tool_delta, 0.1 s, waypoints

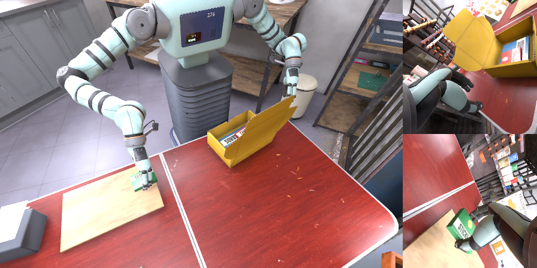R -209 538 296, -25 96 -17, 48 -3 -88, 50, tips 12 8 104, 17 70 105, 3 71 105. L 330 501 633, -1 98 -18, 7 18 98, 35, tips 13 -16 105, 17 -63 105, 3 -63 106. Base. Camera 636, -3 75 66, 100 5 0

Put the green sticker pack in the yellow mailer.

R595499467499500497486t501517498i501489499m500494499 L499500500501501501501t500500500i500500500 B500500500
